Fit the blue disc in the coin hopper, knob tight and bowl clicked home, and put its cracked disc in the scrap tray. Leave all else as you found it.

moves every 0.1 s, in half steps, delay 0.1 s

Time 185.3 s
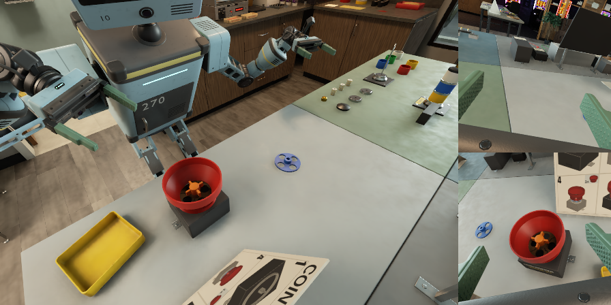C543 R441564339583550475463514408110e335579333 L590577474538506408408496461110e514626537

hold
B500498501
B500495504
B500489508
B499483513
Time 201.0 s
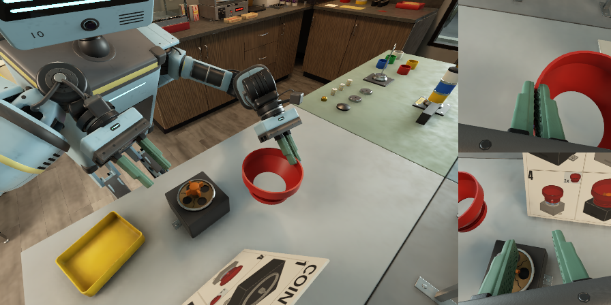C543 R464579318565568466453500412040e386570278 L540601346542565436416500445005e507599449

L498574500
L498552500
L500536500500500500532
L498520500
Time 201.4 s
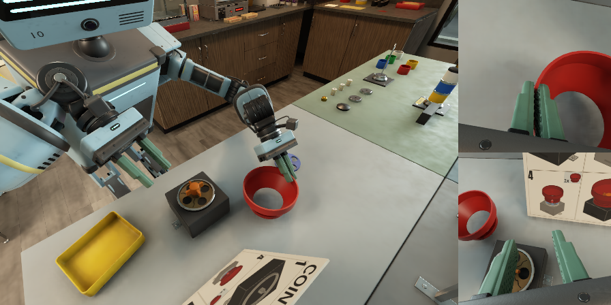C543 R463579318565568466453500412040e386570278 L541618346542565436416500445005e504607452

hold
hold
hold
hold
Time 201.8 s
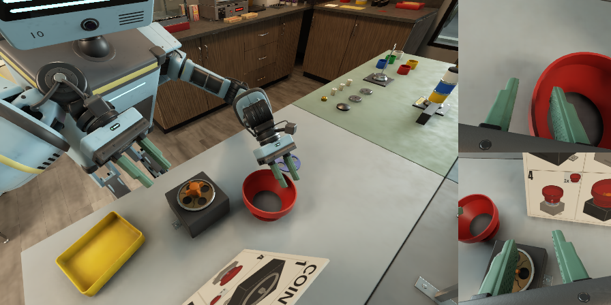C543 R463579318565568466453500412040e386569278 L541620346542565436416500445037e504609453

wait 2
R503506504505506503516 L502468500
R505512507511514506500e519486507 L500434500500500500511
R508516511515522508500e524470511 L492414501
R508520513518528509500e524456513 L479418507
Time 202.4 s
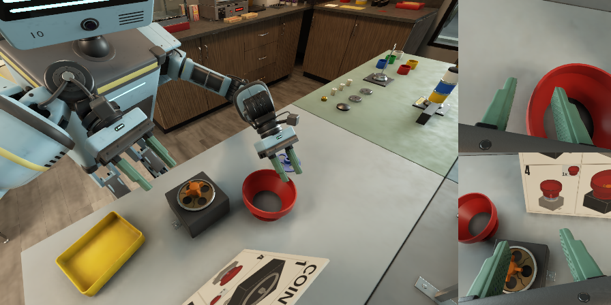C543 R464581319560572465447503415056e388568279 L540611346542565436416500445047e505605452

R508522515520530511500e526456514 L446442516
R509520517522530511500e523454517 L417470527e501498508
R509524517522530513500e521458517 L400496533502498502500e499512518
R508522515522530511500e525470517 L396502534e498514516
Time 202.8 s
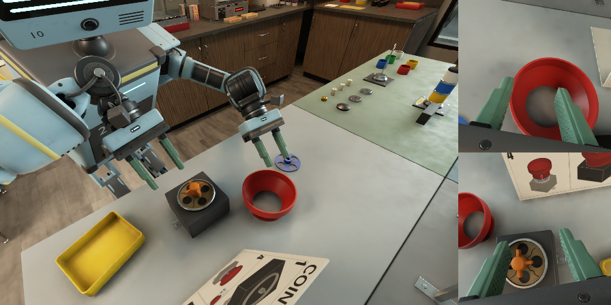C543 R466586322546581465429510430056e394559282 L527601350542565436417500445048e507602452

R508522515522530511500e525482517 L394508534
R509522517522530511500e525480518 L394508534
R511520517520528511500e525488517 L396506532
R509520517520528511500e529502516 L400506531
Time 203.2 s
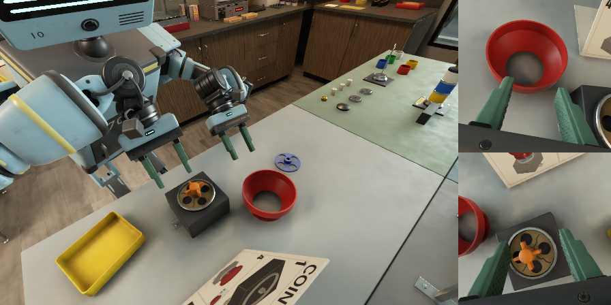C543 R468590326531590470414513450056e399554286 L505602357542565437417500444048e506605454

R509522517522530511500e528510512 L417506527e498496484
R511520519522530511500 L442502519e505480491
R511522519522530513500 L469504511e505482495
R509520519520530511500
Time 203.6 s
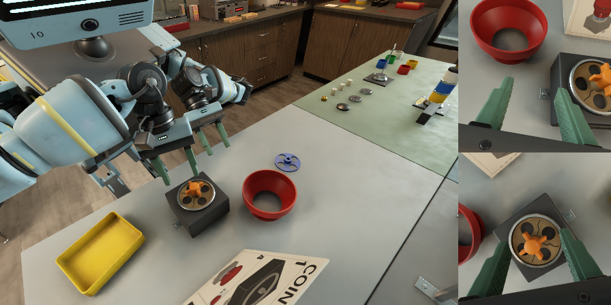C543 R470595330517596479405511472056e404555289 L489602362542565437417500444048e506604452

R509522519520530511500
R511520519520528511500
R511518517520528509500
R509516517520526509500
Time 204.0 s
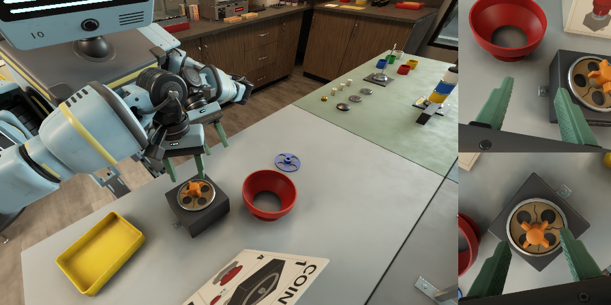C543 R472599334505599491400505495056e409558291 L489603363542565437417500444048e506604452

R506512513515520508500
R505510509509512505500
hold
hold
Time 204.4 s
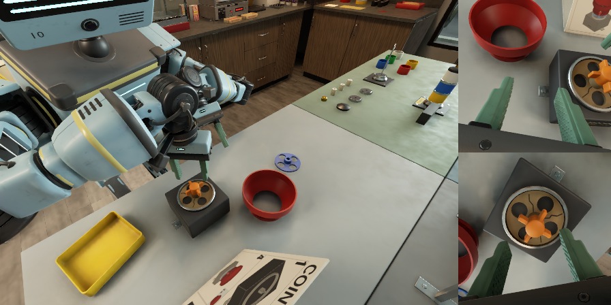C543 R473602336500600500400500509056e412562292 L489603363542565437417500444048e506604452

R500500498500500500500
hold
R500500500
hold
R500514500
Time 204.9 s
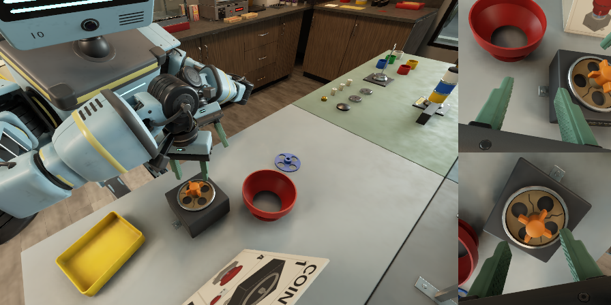C543 R473602336500600500400500509056e412562292 L489603363542565437417500444048e506604452

R498542498
R497560496500502500500
R498558498e495524493
R500540500
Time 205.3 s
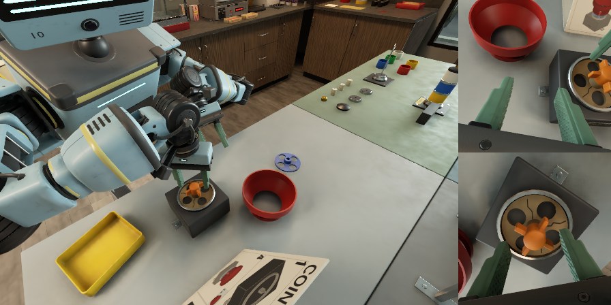C543 R473611336500600500400500509056e411566291 L489603363542565437417500444048e506604452

R500518500
hold
hold
R500500500500500500460
R500500500500500500460
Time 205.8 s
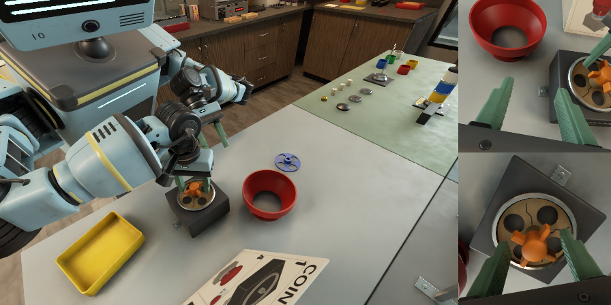C543 R473614336500600500400500509056e411568291 L489603363542565437417500444048e506604452

R500500500500500500460
R500500500500500500460
hold
hold
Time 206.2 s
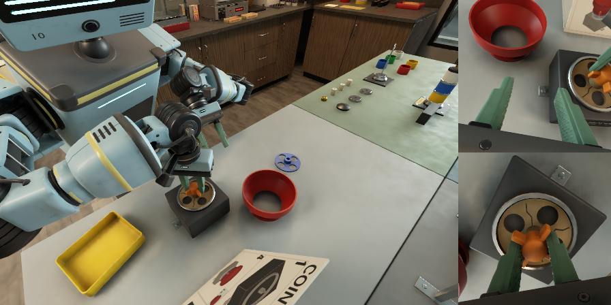C543 R473614336500600500400500509027e411568291 L489603363542565437417500444048e506604452

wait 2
R500500500500454500500
R500500500500408500500
R500500500500388500500e500504500
R500500500500396500535
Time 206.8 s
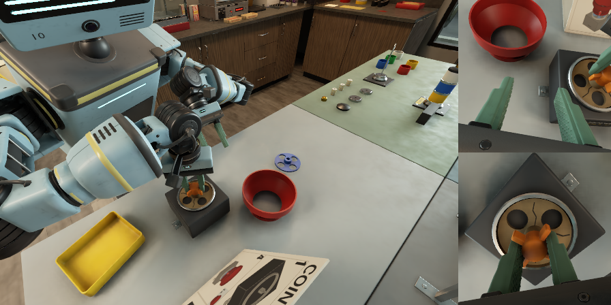C543 R473614336500600500403500477027e411569291 L489603363542565437417500444048e506604452

R500500500500434500500
hold
R500500500500496500500
hold
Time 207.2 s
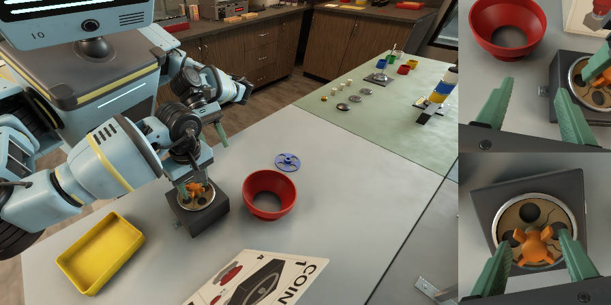C543 R473614336500600500426500433059e411569291 L489603363542565437417500444048e506604452

hold
R498500498
R493500493
R484500490
R468500505
